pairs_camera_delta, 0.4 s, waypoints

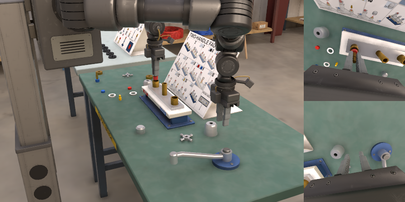R 247 67 1165, 2 91 42, 36 38 -85, 29. L 16 -127 1488, 2 91 42, 36 38 -85, 11. Base. Camera 1505, -2 -91 -42

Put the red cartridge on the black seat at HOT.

R: position x=+0 y=+0 z=+0 rotation rx=+0.3 ry=+0.0 rz=+0.1 | L: position x=+0 y=+5 z=+2 rotation rx=+0.1 ry=+0.6 rz=+0.3 grip=-10 | base forward=+0 left=+0 turn_left=+0.0
